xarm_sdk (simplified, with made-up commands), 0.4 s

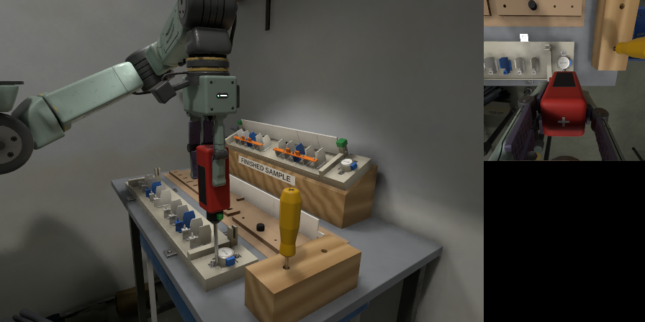R 510 -303 203, 0 -1 -100, -7 -100 1, 41. Base. Camera 276 -690 339, 59 76 -26, 79 -61 1
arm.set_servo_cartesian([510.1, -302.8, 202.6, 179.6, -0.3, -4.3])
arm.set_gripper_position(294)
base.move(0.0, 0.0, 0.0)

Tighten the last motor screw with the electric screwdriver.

arm.set_servo_cartesian([510.6, -301.5, 195.6, 180.3, -0.2, -4.3])
arm.set_gripper_position(214)
base.move(0.1, -0.1, 0.0)
